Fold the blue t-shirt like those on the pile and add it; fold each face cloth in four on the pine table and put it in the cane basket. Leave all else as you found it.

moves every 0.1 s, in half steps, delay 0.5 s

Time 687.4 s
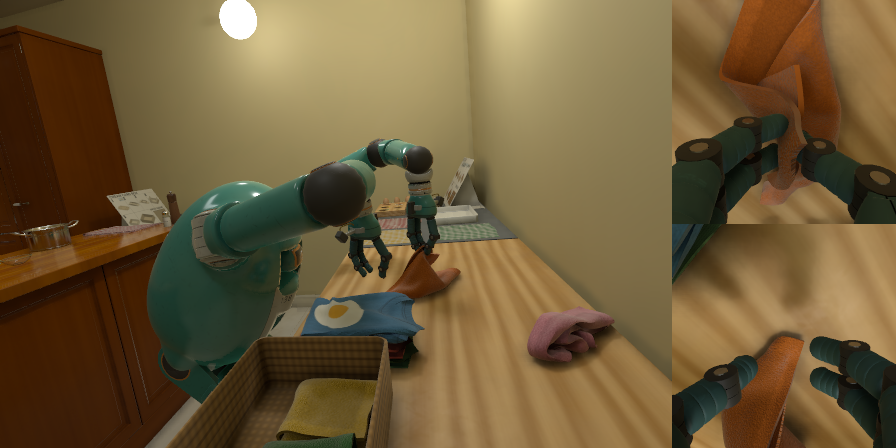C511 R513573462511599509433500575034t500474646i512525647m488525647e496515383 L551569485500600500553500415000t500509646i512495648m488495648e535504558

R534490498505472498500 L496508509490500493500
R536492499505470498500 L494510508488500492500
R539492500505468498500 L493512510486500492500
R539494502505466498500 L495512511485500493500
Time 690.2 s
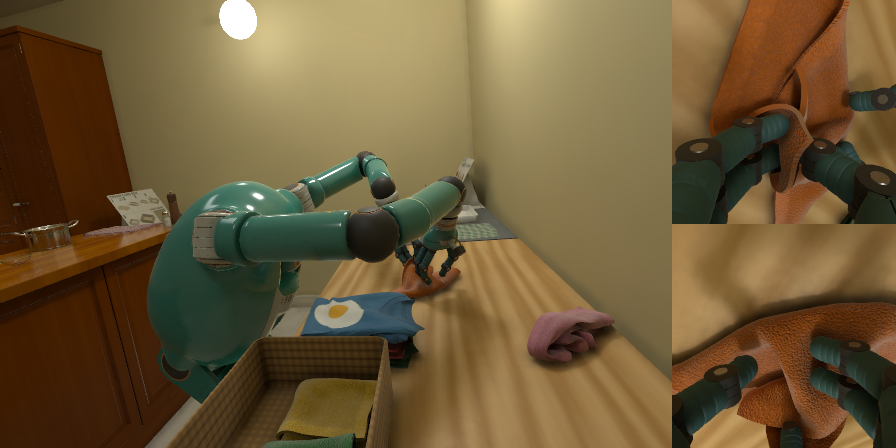C511 R552585475488594532407500463034t500474646i512525647m488525647e510536401 L545581494525588460546453425000t500510646i512495647m488495648e525512590

R498510504
hold
hold
hold
hold
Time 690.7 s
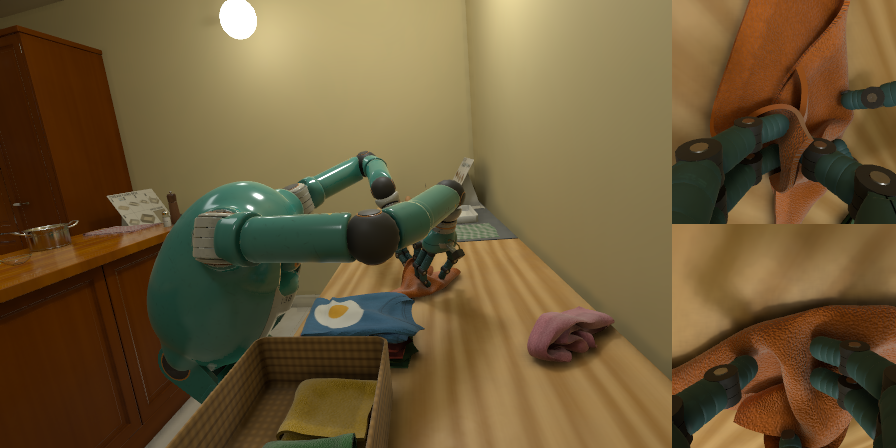C511 R552589476488594532407500463034t500474646i512525647m488525647e510538401 L545581494525588460546453425000t500510646i512495647m488495648e525512590

R499504502
R499506502
R498508504
R498508504
R499508502
R499508502
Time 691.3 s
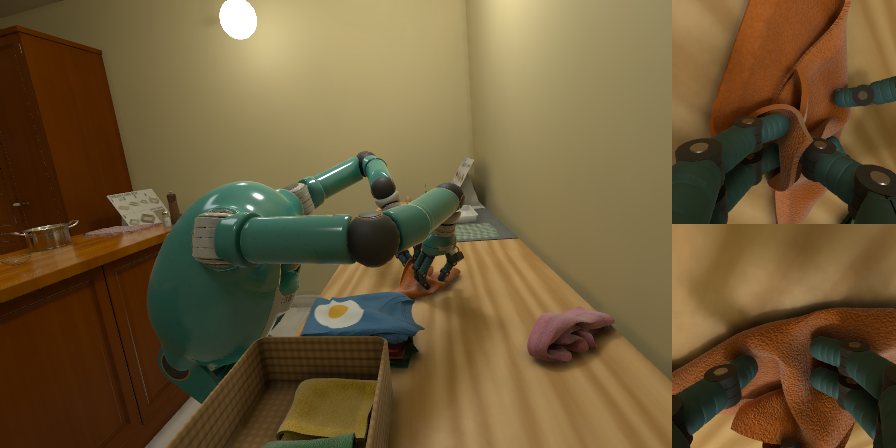C511 R552589476488594532407500463034t500474646i512525647m488525647e510538401 L545581494525588460546453425000t500510646i512495647m488495648e525512590

hold
Ri500501500
hold
R500508500500500500500
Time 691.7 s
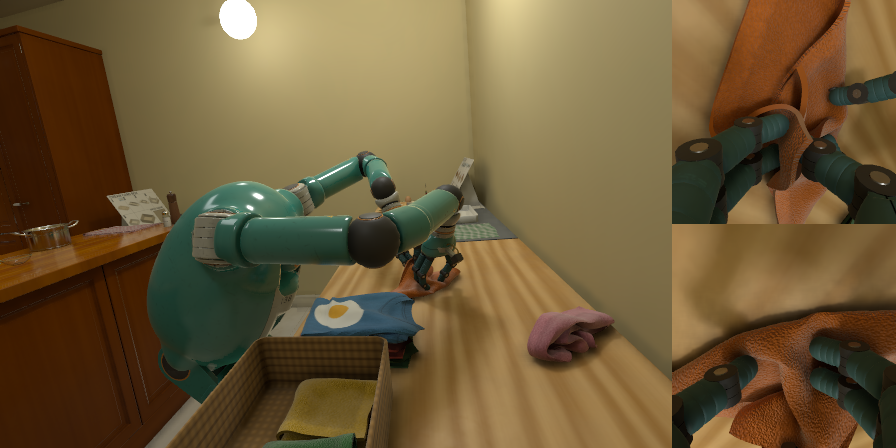C511 R551590476488594532407500463034t500474646i512525647m488525647e510539401 L545581494525588460546453425000t500510646i512495647m488495648e525512590

hold
R500506500i500501501
L498500504t500484492i500512494m500513493
R500508500 L496498509t500486494i500510496m500511495
Ri500501502 L495498511t500488495i500509496m500510495
L495498511t500489496i500508497m500509496
Ri500502502 L494498513t500490496i500507497m500508496
L494498513
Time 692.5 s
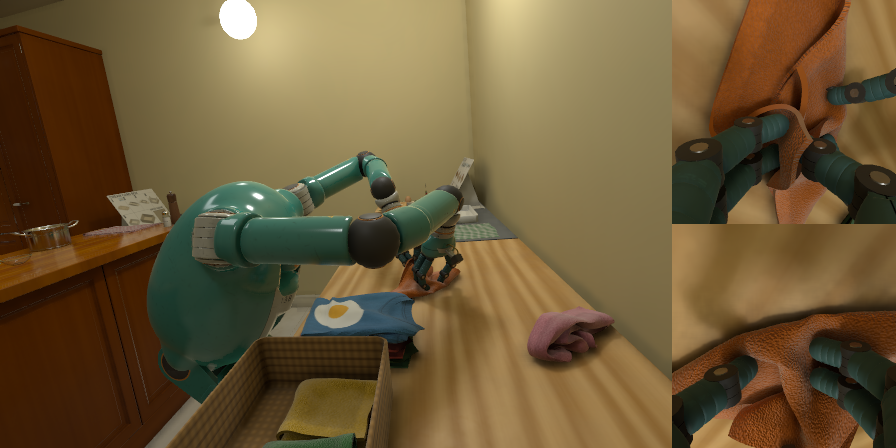C511 R551591476487594532407500463034t500474646i512525646m488525647e510539402 L545581494525588460546453425000t500510646i512495647m488495648e525512590

L494498513t500491496
L494498513i500506497
L494496513m500507497
L494496513t500491497
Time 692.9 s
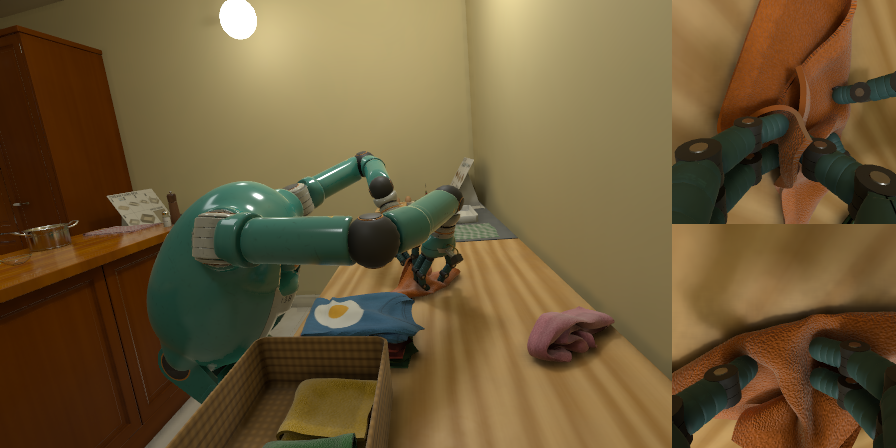C511 R551591476487594532407500463034t500474646i512524646m488525647e510539402 L544580496525588460546453425000t500510647i512495648m488495648e523512593

L494496513
Ri500502501m500501499 L494498513
R501510498 L497498512t500491496
Rm500501500
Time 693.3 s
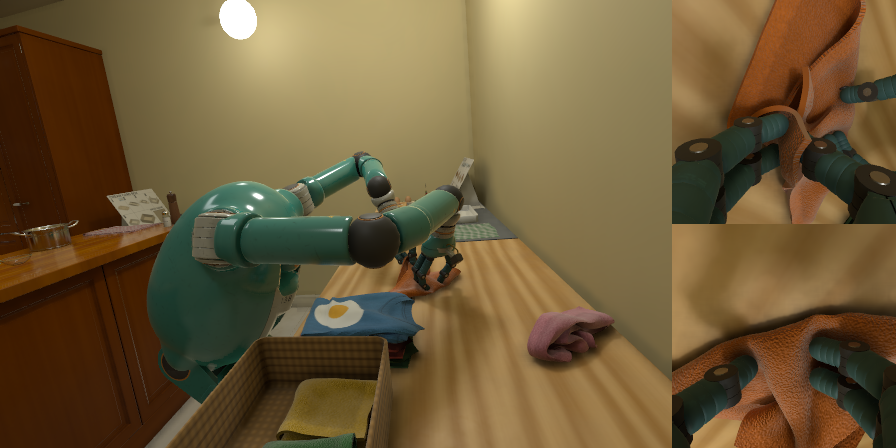C511 R551590477487594532407500463034t500474646i512525647m488525647e510539402 L543580499525588460546453425000t500510647i512495648m488495648e521512595

hold
hold
Lt500491496i500505498m500506497
Lt500492497
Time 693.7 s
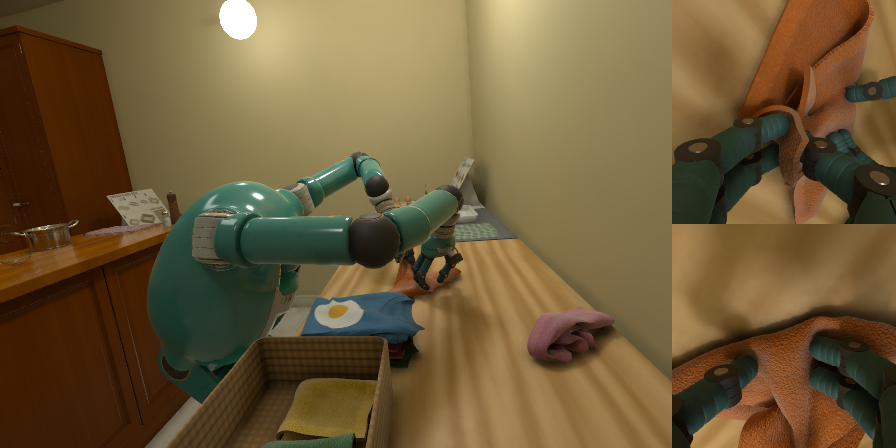C511 R551590477487594532407500463033t500474646i512525647m488524646e510539402 L541580501525588460546453425000t500511647i512495647m488495648e519512598

Rm500501501 Li500504499m500505498
Ri500503501 L498498504t500493497
L498498505
Rm500501500 L499498508
L499498508
Rm500500499 L498500505t500494498
L498502505
L497500507
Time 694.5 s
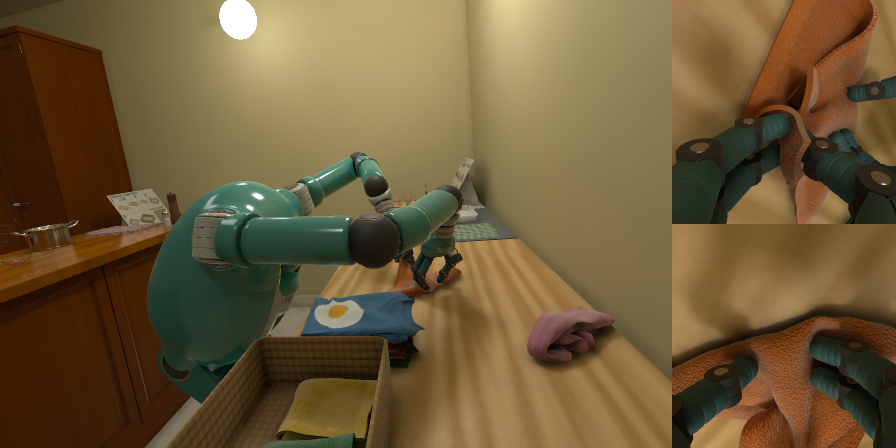C511 R551590477487594532407500463034t500474646i512525646m488525647e510539402 L541579502525588460546453425000t500511647i512495648m488496648e519512598

L497500507
L498500505i500503498m500504498
hold
hold
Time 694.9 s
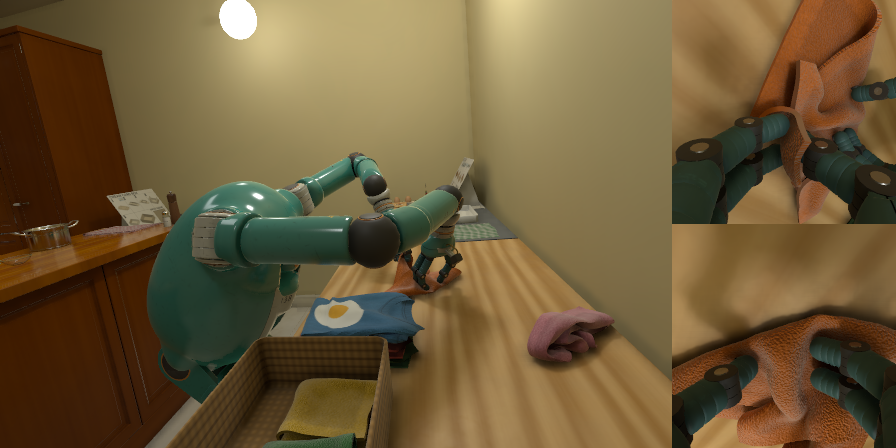C511 R551591477487594532407500463034t500474646i512525646m488525646e510539402 L540579504525588460546453425000t500511647i512495648m488496648e517512600

hold
Li500504499
Lt500491496i500506497m500507497
Ri500503502 Lt500486493i500511495m500511495
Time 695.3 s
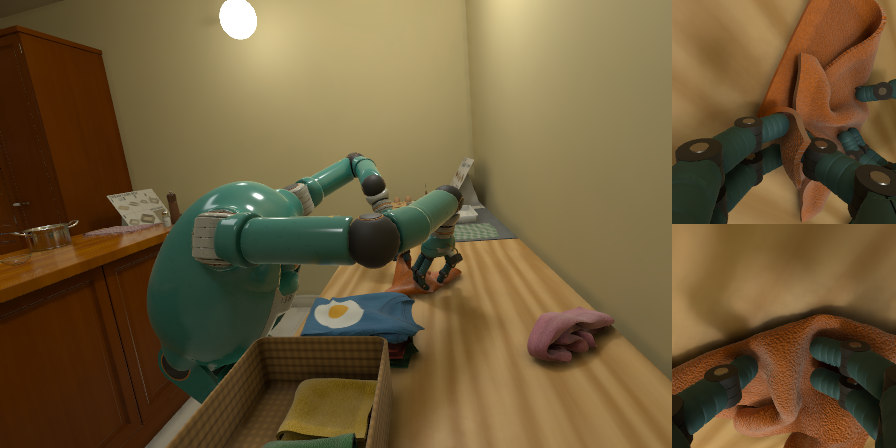C511 R551591477487594532407500463034t500474646i512525647m488525646e510539402 L540579505525588460546453425000t500510646i512495647m488496647e516513601

Lt500480490i500515493m500515493
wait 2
R502496501
R502492501i500503501
R499492506496500498500
R499494513491500496500 L499500502
R495496520487500494500i500500499
R491498525487500494500i500498499
R491500525487500494500
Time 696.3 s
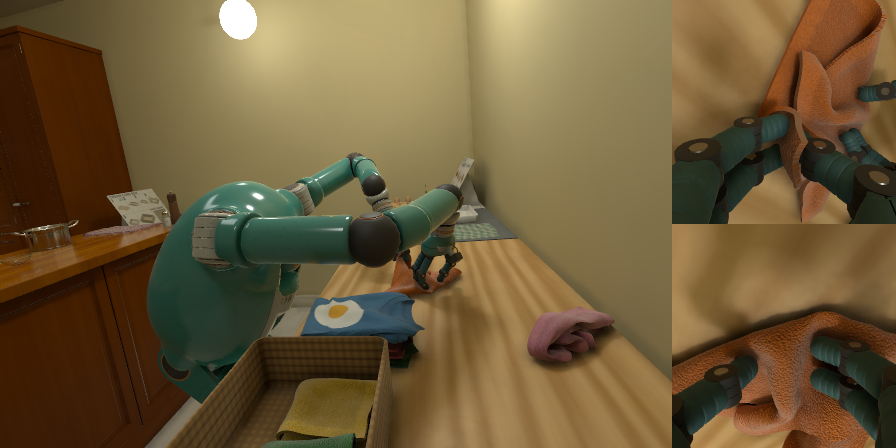C511 R551590477487594532407500463035t500474646i512527648m488525646e510539402 L540579505525588460546453425000t500509646i512495647m488497647e516513601

R492502523489500495500
R495502515
R498500505
hold
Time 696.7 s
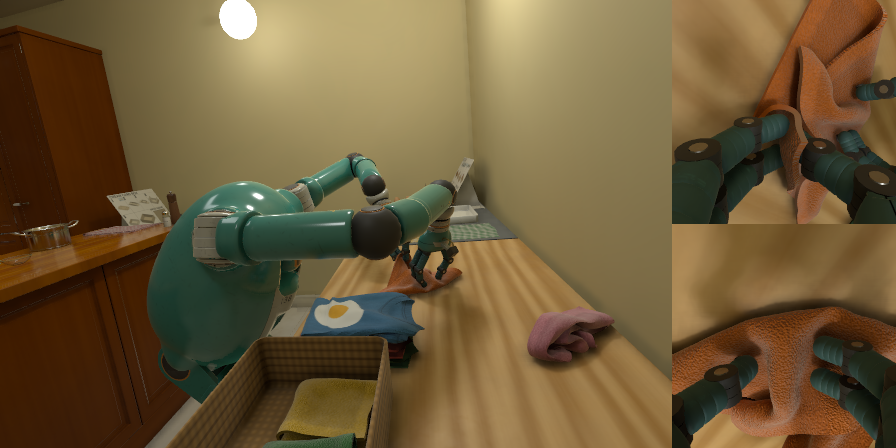C511 R550589481491597524407500463035t500474646i512527647m488525646e512536407 L540579505525588460546453425000t500509646i512495647m488497647e516513601

hold
Rt500504500i500495500m500497501
Rt500505500i500494500m500496501
Rt500505500i500494500
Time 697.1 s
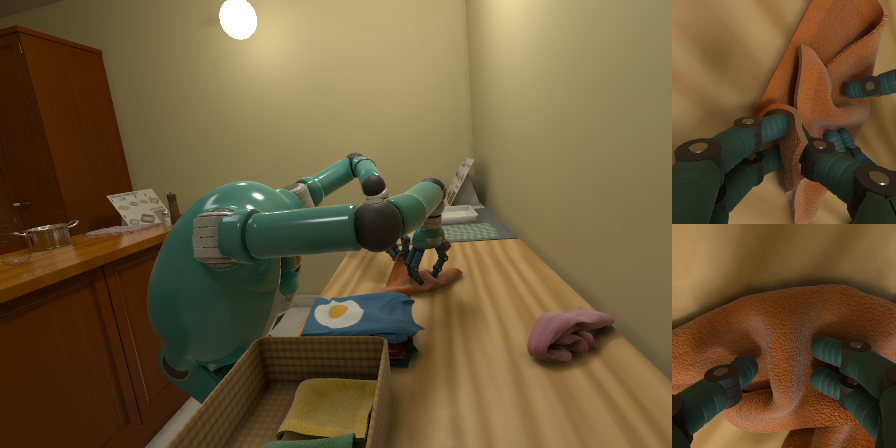C511 R549589484493598519407500463034t500474646i512526647m488525646e513534410 L540579505525588460546453425000t500509646i512495647m488497647e516513601

Rt500505500i500494500m500495500
Rt500505500i500494500m500494500
Rt500505500i500494500m500494500
Rt500505500i500494500m500494500
Rt500505500i500494500m500494500
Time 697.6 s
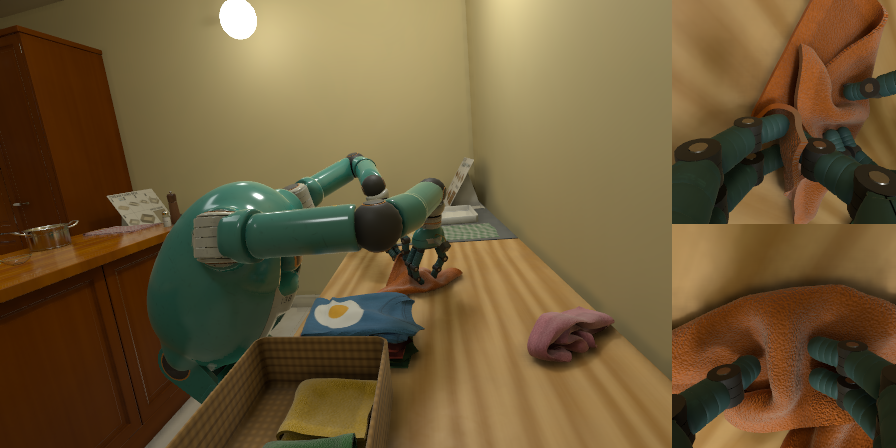C511 R549589484493598519407500463027t500477646i512522647m488523647e513535410 L540579505525588460546453425000t500509646i512495647m488497647e516513601

Rt500505500i500494500m500494500
Rt500505500i500493500m500494500
Rt500505500i500493499m500494499
Rt500505500i500493499m500494499
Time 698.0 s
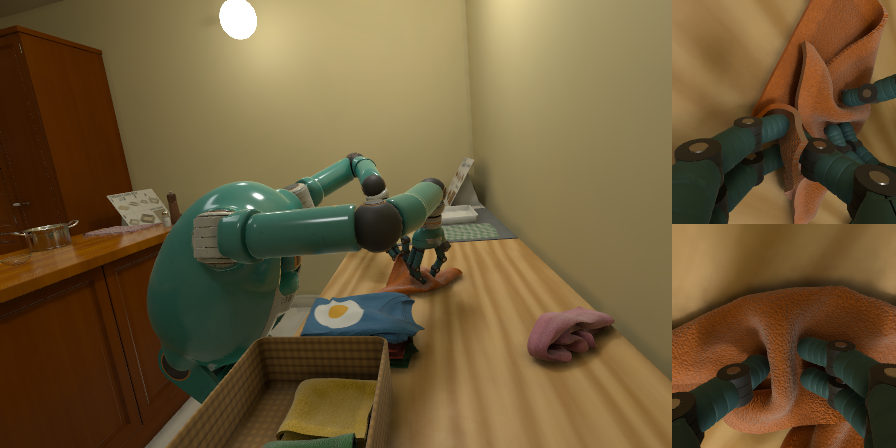C511 R549589484493598519407500463016t500483646i512515647m488517647e513535410 L540579505525588460546453425000t500509646i512495647m488497647e516513601

Rt500506500i500492499m500494500
Rt500502499m500494499
Ri500496498m500493499
Rt500506498i500493497m500496498
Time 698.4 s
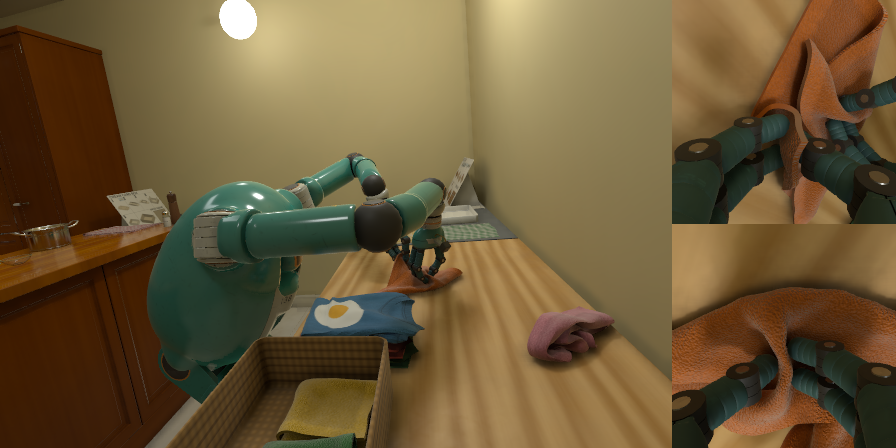C511 R549589484493598519407500463003t500489646i512509648m488510647e513535410 L540579505525588460546453425000t500509646i512495647m488497647e516513601

Rt500512496i500490496m500493497
Rt500516493i500487494m500490495
Rt500518492i500484493m500487494
hold
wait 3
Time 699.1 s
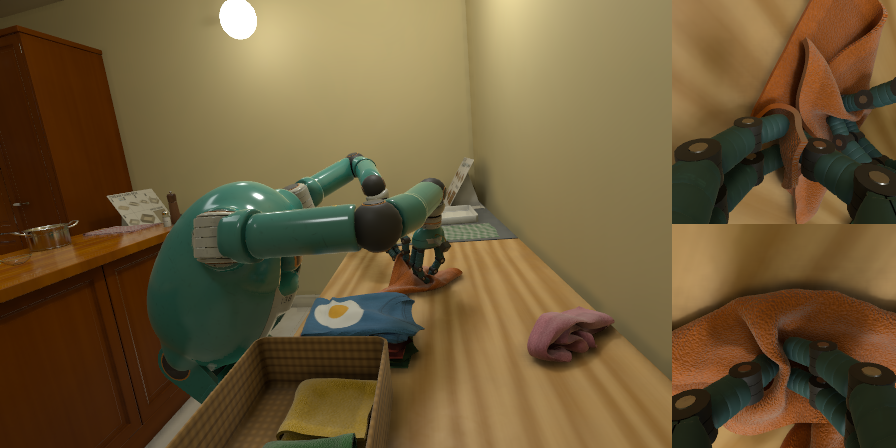C511 R549589484493598519407500463001t500489647i512507648m488507647e513535410 L540579505525588460546453425000t500509646i512495647m488497647e516513601

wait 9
R502490496495500498500
R503482493488502497500 L500502500
R504476491485504495500 L499504502
R506474487483506494500 L497506503
R506474483481506494500 L497506503
R507476479479504493500 L498506504
R511476476477504492500 L498506505
R512478473475504491500e499462517 L497506507
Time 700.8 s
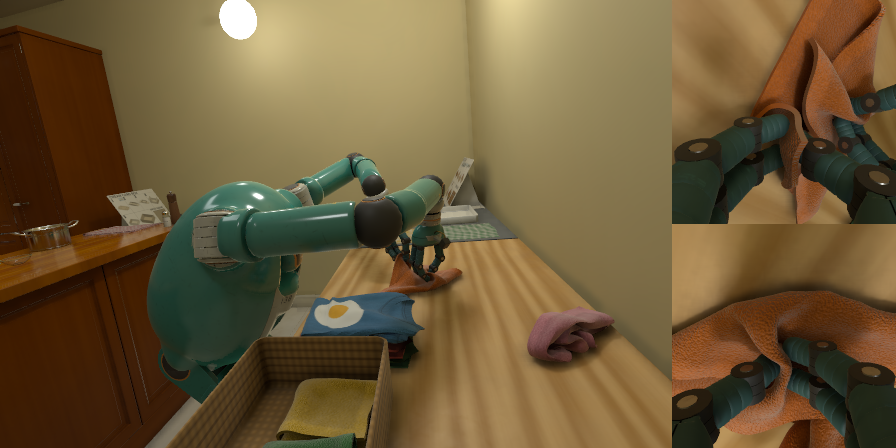C511 R550586483494599514407500464001t500489647i512507648m488507647e513531412 L540580505525588460546453425000t500509646i512495647m488497647e516513601

R513480471474504489500 L497508507
R514484469474504489500 L497508507
R514492469474504490500 L497508507
R513500471474504490500 L497508507
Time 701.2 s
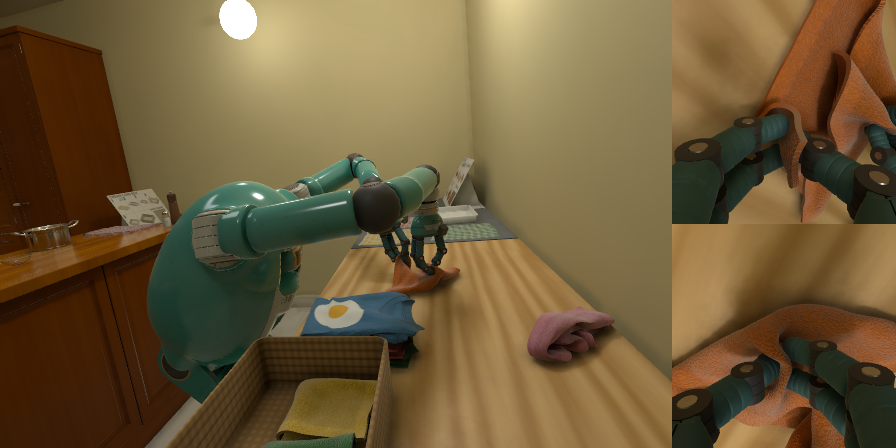C511 R552580477501600497405500468001t500489647i512507648m488507647e514524415 L539581506525588460546453425000t500509646i512495647m488497647e515513602

R511502474476504489500 L495508506
R511504476481504489500 L495508506
R509506480484504491500 L498506505
R507508484485502493500 L498506505
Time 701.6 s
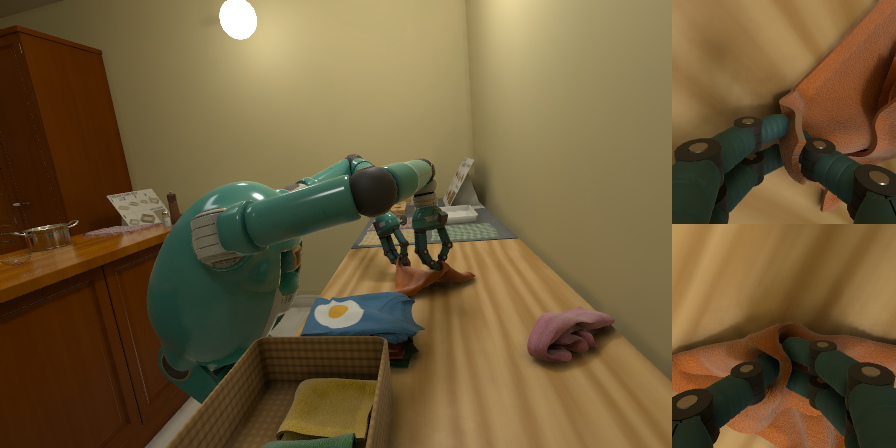C511 R555577471508598480404502470000t500489647i512507648m488507647e513518419 L538583508525588460546453425000t500509646i512495647m488497647e514514603

R505506489m500488495
hold
R500500496498502499500 L499500502
hold
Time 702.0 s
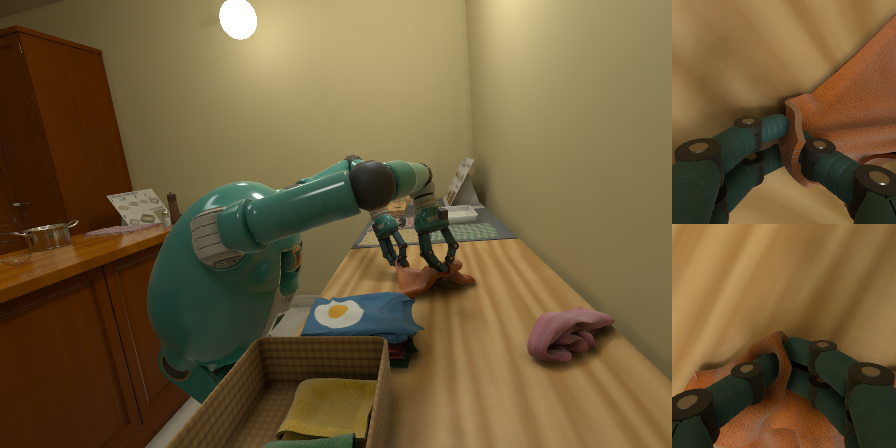C511 R558578465515592463404505473000t500489647i512508649m488506647e513517422 L537584509525588460546453425000t500510646i512496647m488497647e513515604

R501500498500500500500
R501498498 L499498502
R497490497506502501500 L496486498504500502500
R493478497512506503500 L495472496507500503500
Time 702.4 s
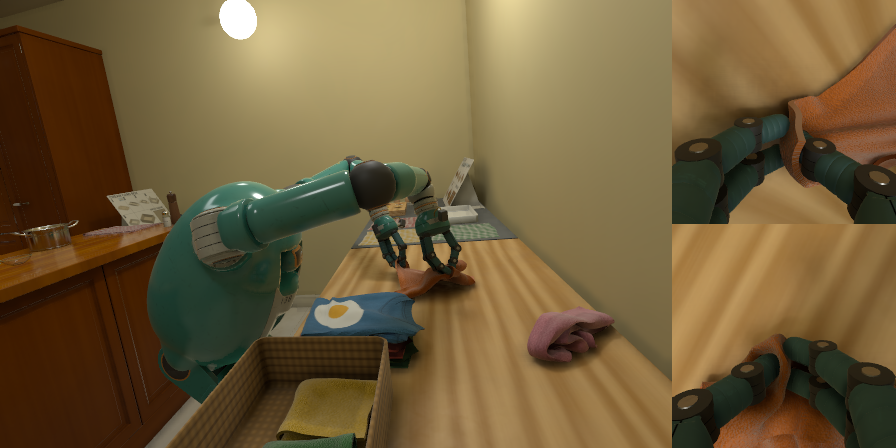C511 R558578464516590459404505473000t500490647i512508649m488506647e514517422 L537585509525588460546453425000t500510646i512496647m488497647e513515605

R491468496517508506500 L494460493510500507500
R490462498520508505500 L493452492512500508500
R488456497522510505500 L491448491512502508500
R486450496524510506500 L491442491512502508500e509466475
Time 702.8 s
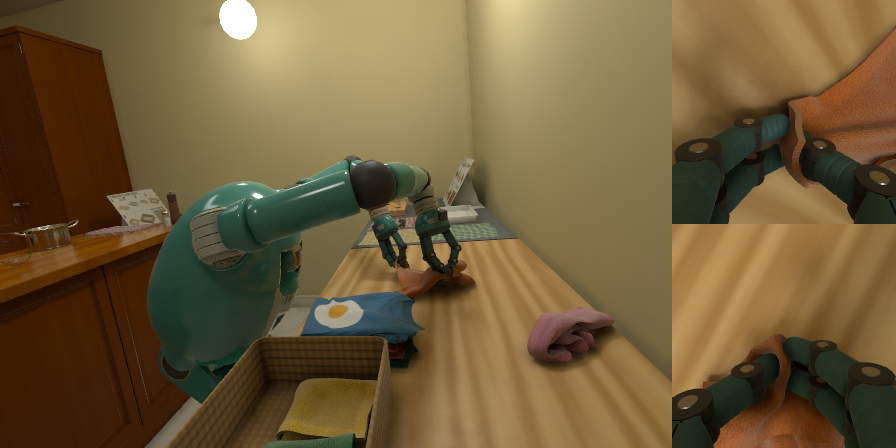C511 R558577464516591461404505474000t500490647i512508649m488506647e513517421 L537584509525589461547454425000t500510646i512496647m488497647e513514604

R489448495518506504500 L491440491
R489448495e487470485 L492442494504500502500
R490450498502502501500e486458498 L493446497
R493452497e485458500 L493450497
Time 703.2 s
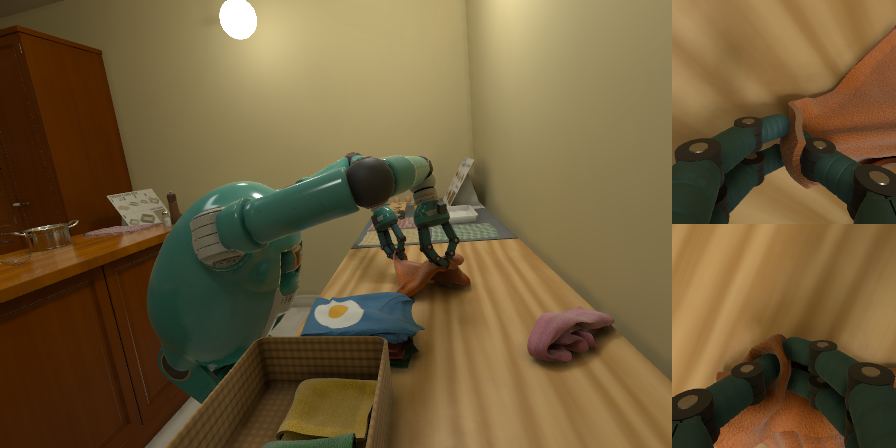C511 R556571464511595471402505480000t500490647i512507649m488506647e512514415 L536575508521592467548461422000t500509646i512496647m488497647e516510600

R494460495e487468499 L493458497
R495468496e492482499 L495468498
R499482497e496490500 L499480497
L500494500
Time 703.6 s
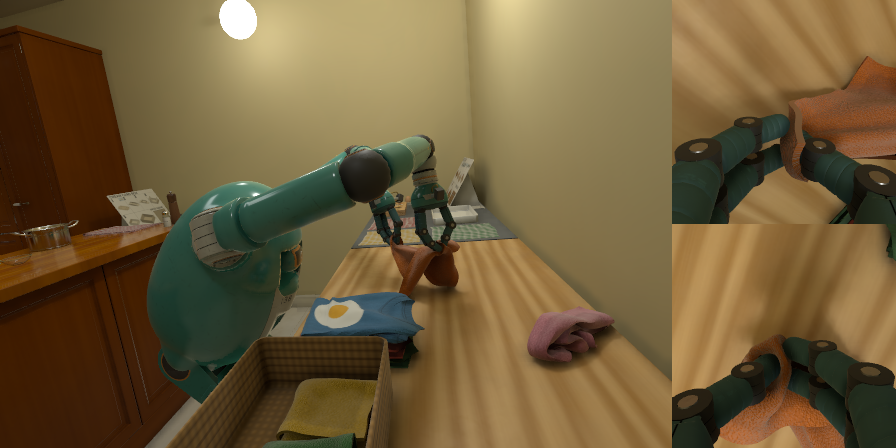C511 R553559463508598480401505484000t500490647i512507649m488506647e509508412 L534562506518594471549466420000t500509646i512496647m488497647e516504598

R500500500
hold
hold
hold
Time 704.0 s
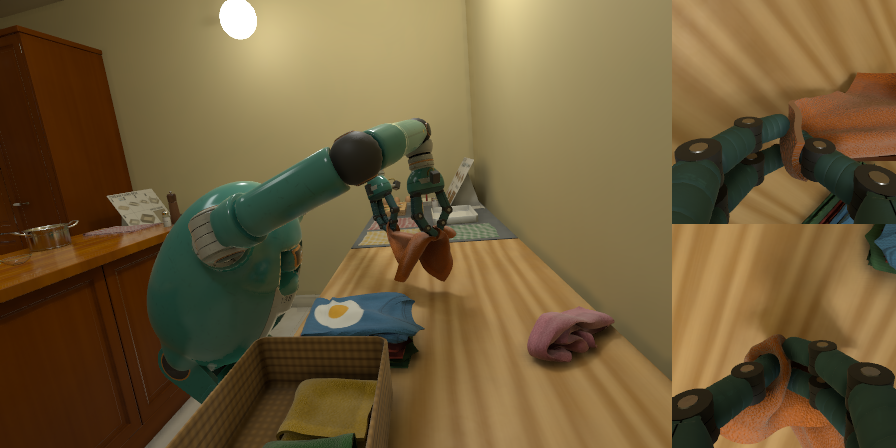C511 R552551462508598481401505485000t500490647i512507649m488506647e507503412 L532554505518594471549466420000t500509646i512496647m488497647e515502597

hold
hold
hold
hold
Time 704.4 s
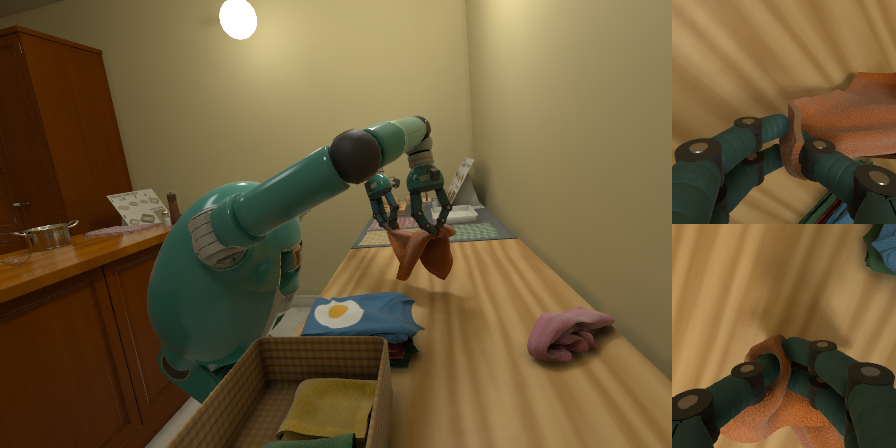C511 R552551462508598480401505485000t500490647i512507649m488506647e507503412 L532554505518594471549466420000t500509646i512496647m488497647e515502597

hold
hold
hold
R506512501505500502500 L506496501
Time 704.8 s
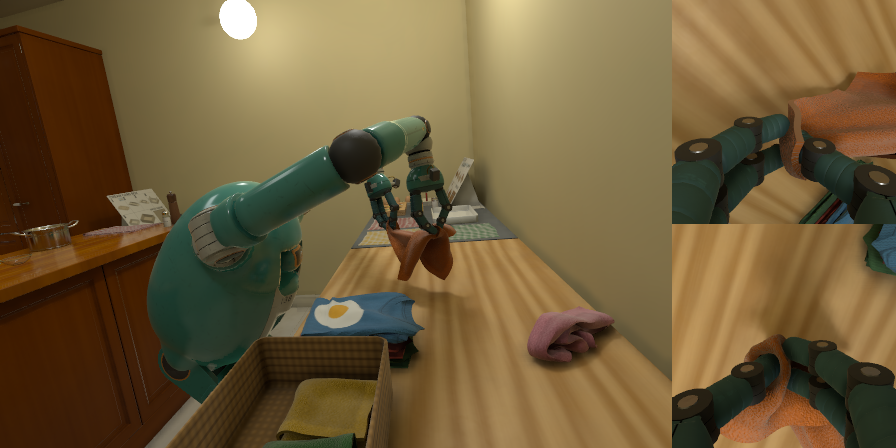C511 R552551462508598480401505485000t500490647i512507649m488506647e507503412 L532554505518594471549466420000t500509646i512496647m488497647e515502597

R514522502513500506500 L513494499
R519530502519500506500 L518492499
R520534505521498507500 L518492499
R520538509523500508500 L520492500
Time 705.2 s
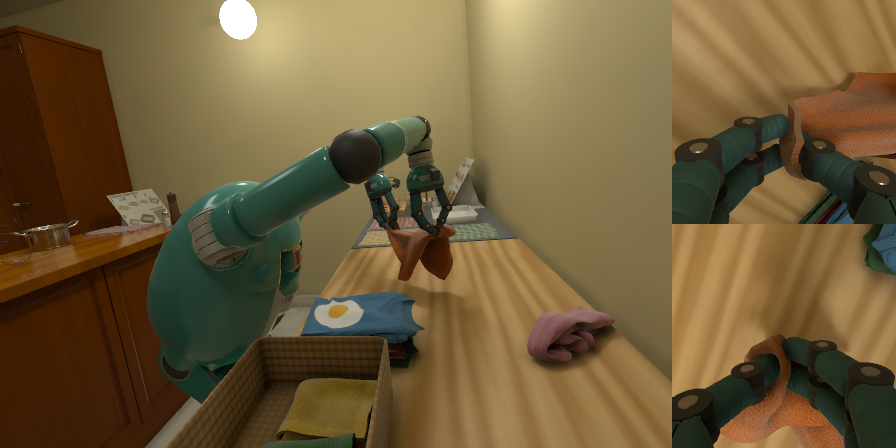C511 R552551462508598480401505485000t500490647i512507649m488506647e507503412 L532554505518594471549466420000t500509646i512496647m488497647e515502597

R520542513525500509500 L523492502
R520546518523500508500 L526492501
R519548522523500508500e509536500 L526492501
R516548527521500507500 L526494501
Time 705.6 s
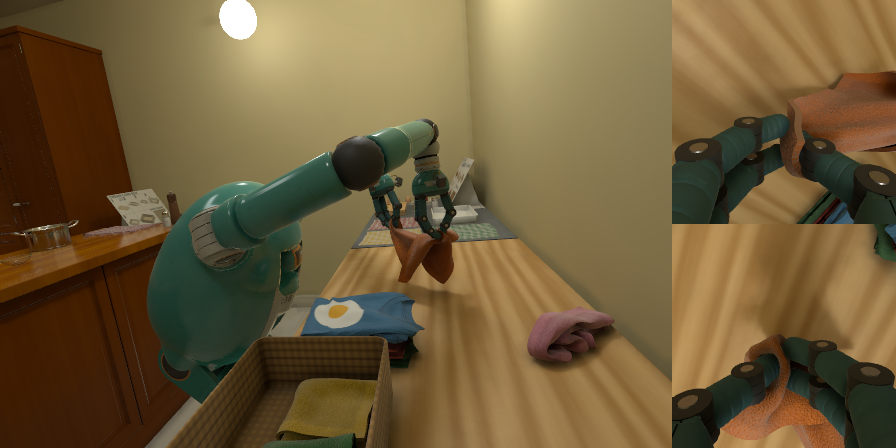C511 R555556463504600491401502485000t500490647i512507649m488506647e508509409 L535552505518594471549466420000t500509646i512496647m488497647e515502596

R515548531517500506500 L526496501501498498500
R514546533515500505500 L528496502
R514544533515500505500 L528498502500500500500
R512542532515500507500 L526500501
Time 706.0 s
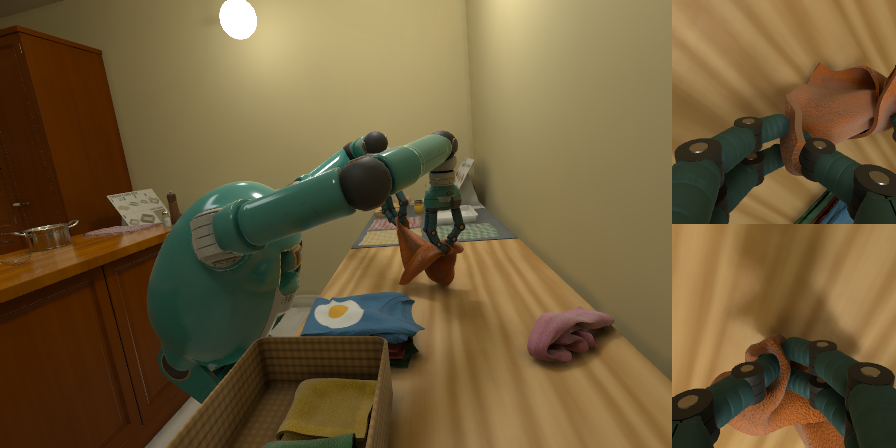C511 R559566467496600508401498485000t500490647i512507649m488507647e511518408 L541551506517594471549466420000t500509646i512496647m488497647e516502596

R513540530513500506500 L525500503
R509536528512500503500 L523500504
R505534528512500503500 L521502503
R503528523510500502500 L519504502
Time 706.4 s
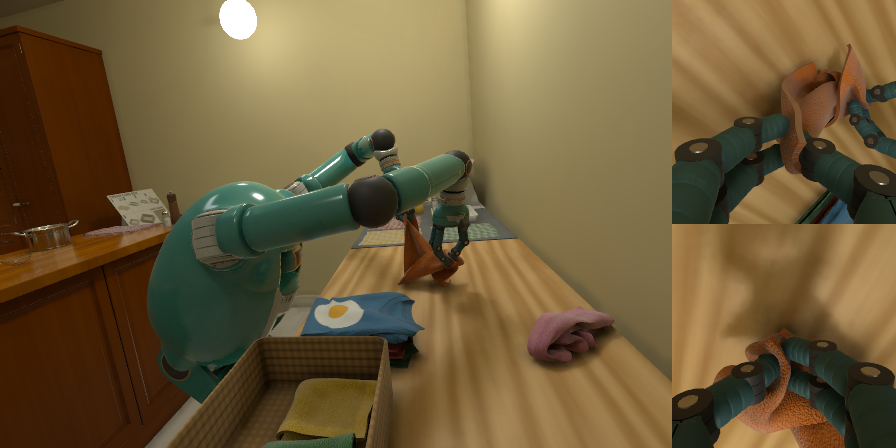C511 R562576474492597521401495484000t500490647i512507649m488507648e513526411 L547550506518594471550466420000t500509646i512495647m488497647e518503595

R503524519507500503500 L516504503
R502512510 L508502501
hold
hold
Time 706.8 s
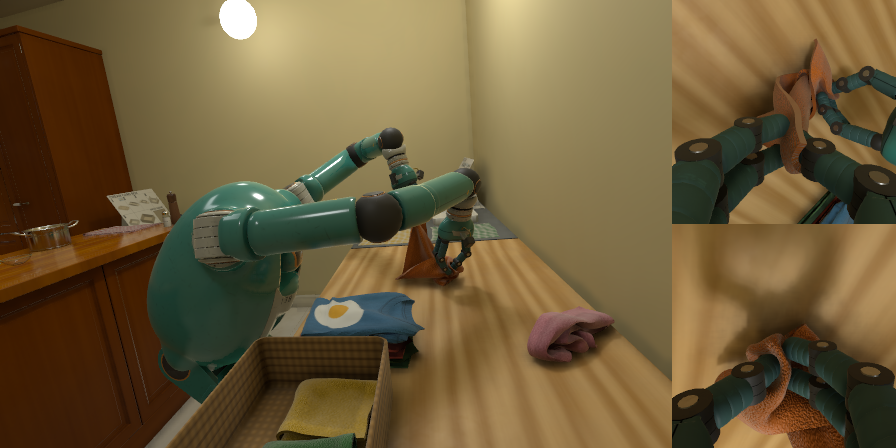C511 R564585481488594531402493484000t500490647i512507649m488507648e514534415 L552550507518594471549466420000t500509646i512495647m488497647e519504594

hold
hold
hold
hold
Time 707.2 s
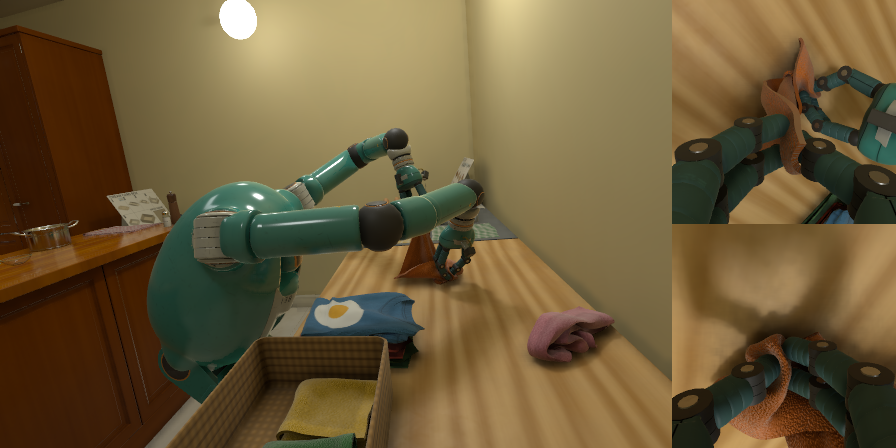C511 R565588484486593535402491483000t500490647i512507649m488507648e515536417 L555551507518594471549466420000t500509646i512495647m488497647e519504594

Ri500485493
Rt500510495i500491495m500494496
Rt500497497i500505497m500506498
Rt500487499i500515498m500516499
Rt500484500i500516499m500517500
Rt500485501i500516500m500517501
Rt500494500i500507500m500512500
Rt500499500i500502500m500509500
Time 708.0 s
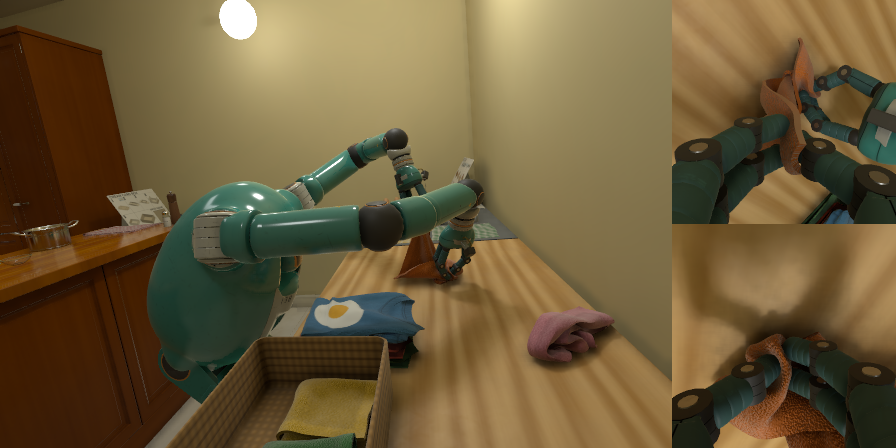C511 R565588484486593535402492483001t500490646i512508648m488508647e515536417 L555551507518594471549466420000t500509646i512495647m488497647e519504594

Ri500499500
Rm500503500
Rm500500501
Rm500499501
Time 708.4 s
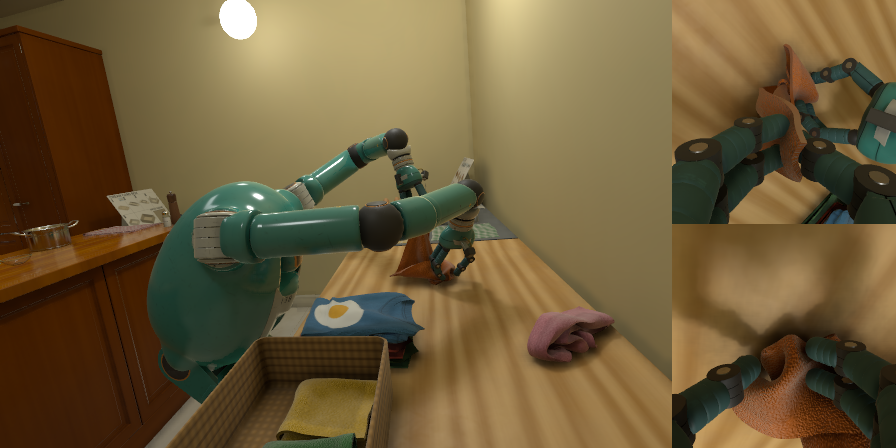C511 R565589484486593535402491483034t500474646i512525646m488525646e515536417 L555550507518594471549466420000t500509646i512495647m488497647e519504594

Rm500498501
Rm500497500
Rm500497500
R503496488m500496500e497492492
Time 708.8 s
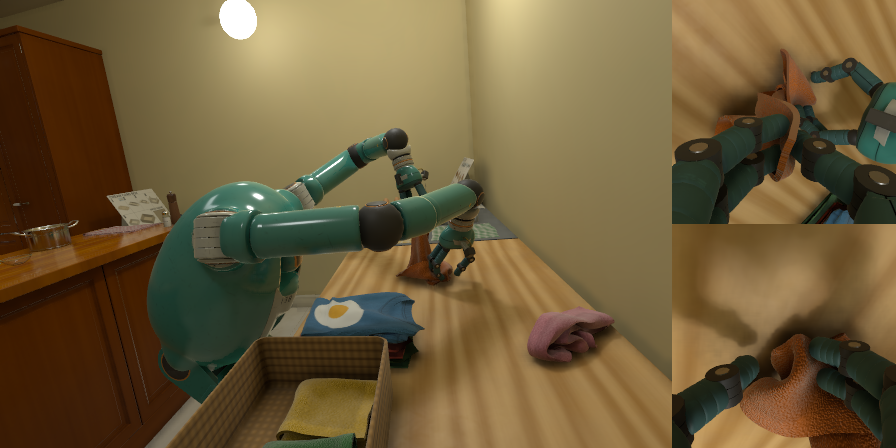C511 R565589484486593535402491483035t500475646i512524646m488529646e515536417 L555550507518594471549466420000t500509646i512495647m488497647e519504594

R506492472e497488483
R507486459m500497500 Le498496499
R508484453m500499500
R506478448
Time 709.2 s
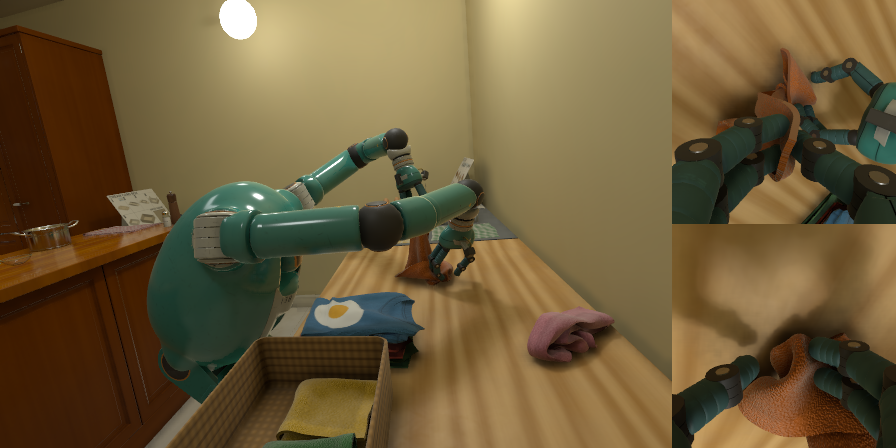C511 R565589484486593535402491483034t500475646i512524646m488527647e515536417 L555550507518594471549466420000t500509646i512495647m488497647e519504594

R501478444500502500500
R486472443495508498500
R473468444487516494500
R465464445483520494500e468462435
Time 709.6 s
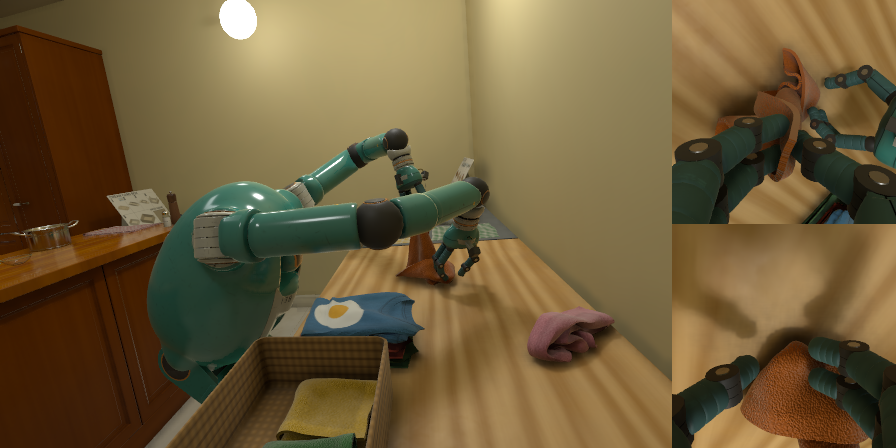C511 R566586476486593535402491483032t500475646i512524646m488524647e514534413 L555550507518594471549466420000t500509646i512495647m488497647e519504594

R463464446482524496500e468454444
R463470455482524496500e470464454
R461480465484524497500e475472463
R454486480487524499500
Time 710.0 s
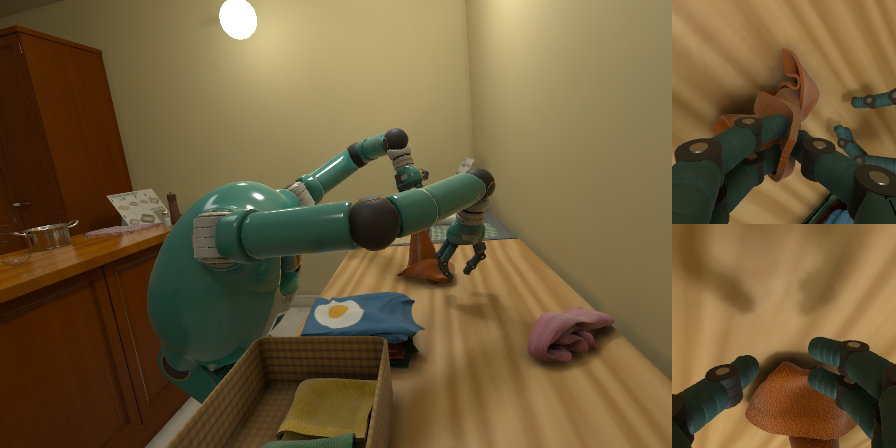C511 R563580464490594531401493490032t500475646i512524646m488524647e510530401 L555550507518594471549466420000t500509646i512495647m488497647e519504594

R447488491488522501500
R442492502488520501500
R441494509491520500500
R446498513493518501500
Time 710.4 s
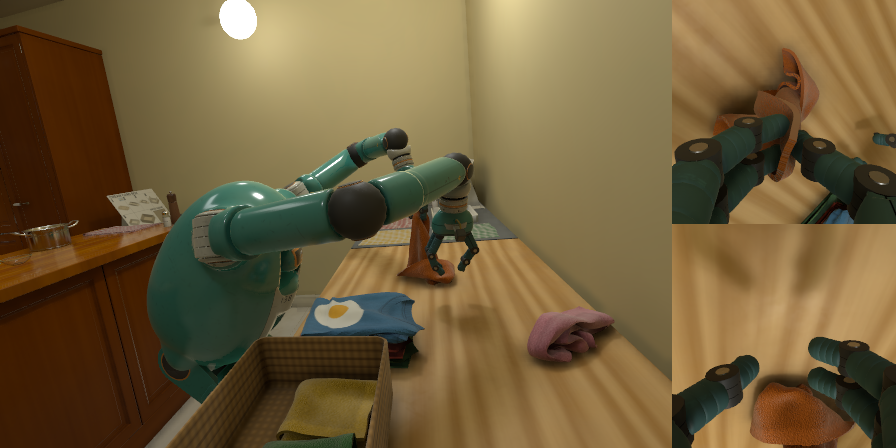C511 R555574453499598520400497509032t500475646i512524646m488524647e503522390 L555551507518594471549466420000t500509646i512495647m488497647e519504594

R454498514493514501500
R472500509e497488501
Re497488501
hold
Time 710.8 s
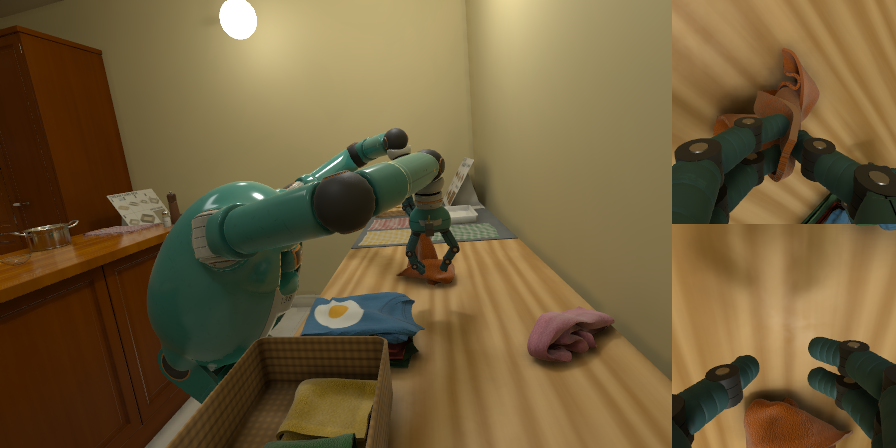C511 R543572453502599512403499525032t500475646i512524646m488524647e499518385 L555550507518594471549466420000t500509646i512495647m488497647e519503594

hold
hold
L503488493
R500500500500502500500 L506476483
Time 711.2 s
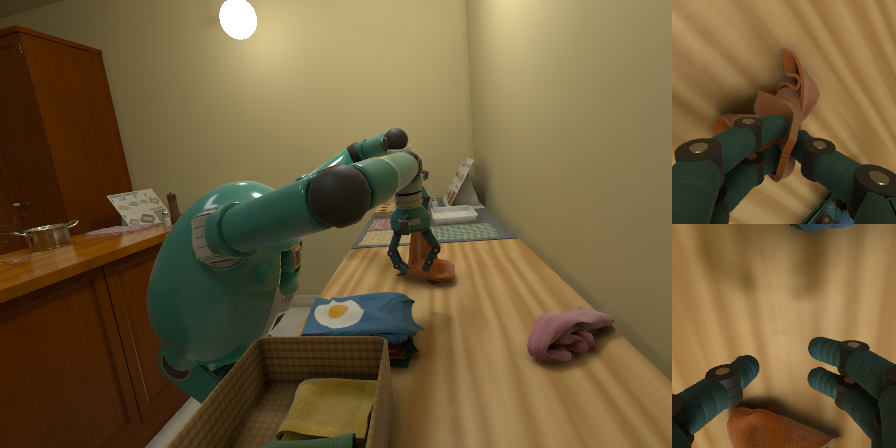C511 R536572455502600508405500531032t500475646i512524646m488524647e498516385 L555550507518594471549466420000t500509646i512495647m488497647e519503594

L506466476
R500500500500500500500 L507460475
L508456473501494503500
L508454473501486507500
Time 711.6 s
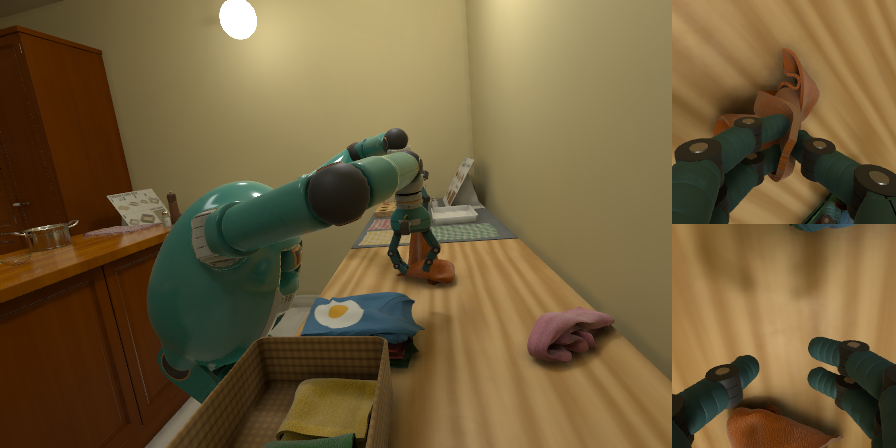C511 R536572455502600509405499531032t500475646i512524646m488524647e498515385 L555550506518594471549466420000t500509646i512495647m488497647e519503593

L507454475502480510500
L506458476506474511500
L505464478506474511500e506470452
L506472483504478511500
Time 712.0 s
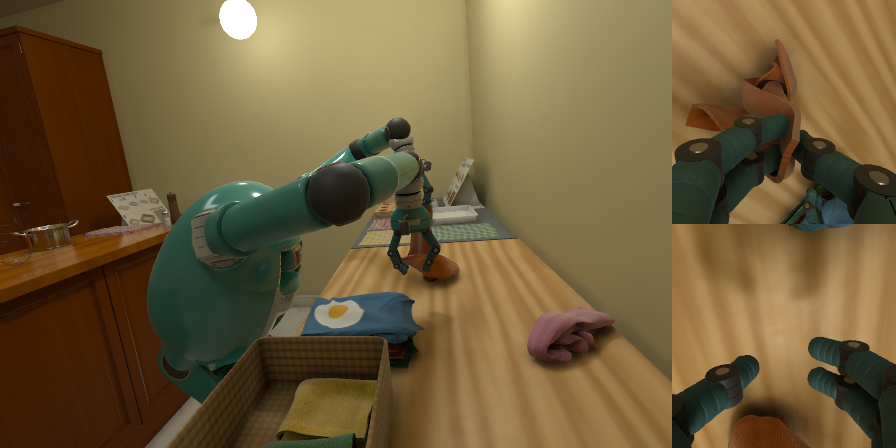C511 R536572455502600509405499532032t500475646i512524646m488524647e498515385 L556540500517595472553468421000t500509646i512495647m488497647e522500587

L501484492502488505500
hold
hold
L502500501500500500500
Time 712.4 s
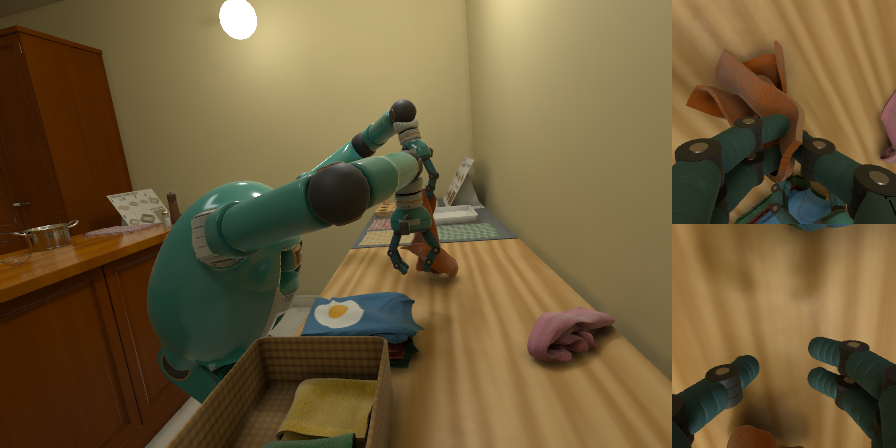C511 R536572455502600509405499532032t500475646i512524646m488524647e498516385 L558531495513597478568475432000t500509646i512496647m488497647e524494577

hold
R500500500 L500500500
hold
hold
